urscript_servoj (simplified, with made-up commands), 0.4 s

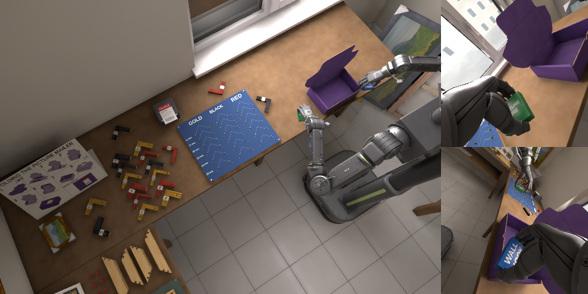R joints 41 59 -59 126 70 -56 -12, 392 -126 925, 0 0 -100, 35 94 0, 60, tips 14 3 105, 18 75 106, 3 75 105, -11 75 102, -22 69 93. L joints -12 57 -5 127 45 -49 11, 430 263 911, 16 -7 -98, -89 41 -18, 50, tips 13 -6 104, 18 -68 105, 3 -69 105, -11 -69 102, -23 -64 91. Torso joints 768. Base. Camera 51 1002 2444, 28 -16 -95, -51 -86 -1
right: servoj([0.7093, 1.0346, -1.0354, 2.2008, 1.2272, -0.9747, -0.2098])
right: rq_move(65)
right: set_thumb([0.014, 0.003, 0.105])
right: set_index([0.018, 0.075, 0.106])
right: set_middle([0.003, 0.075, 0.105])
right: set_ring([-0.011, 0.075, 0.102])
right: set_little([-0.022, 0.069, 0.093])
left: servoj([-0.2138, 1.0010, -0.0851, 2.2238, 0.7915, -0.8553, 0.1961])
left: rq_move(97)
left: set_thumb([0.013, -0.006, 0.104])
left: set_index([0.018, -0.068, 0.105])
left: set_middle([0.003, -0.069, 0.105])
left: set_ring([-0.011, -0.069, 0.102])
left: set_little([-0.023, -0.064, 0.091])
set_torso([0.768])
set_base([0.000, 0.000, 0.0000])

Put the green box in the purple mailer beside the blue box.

right: servoj([0.7487, 0.9360, -1.0612, 2.0654, 1.2926, -1.0000, -0.3595])
right: rq_move(112)
right: set_thumb([0.014, 0.023, 0.104])
right: set_index([0.017, 0.066, 0.106])
right: set_middle([0.003, 0.069, 0.105])
right: set_ring([-0.010, 0.073, 0.102])
right: set_little([-0.023, 0.072, 0.092])
left: servoj([-0.1267, 1.0289, -0.1711, 2.1833, 0.8878, -0.8404, 0.0880])
left: rq_move(144)
left: set_thumb([0.013, -0.026, 0.102])
left: set_index([0.017, -0.058, 0.104])
left: set_middle([0.003, -0.062, 0.104])
left: set_ring([-0.011, -0.066, 0.102])
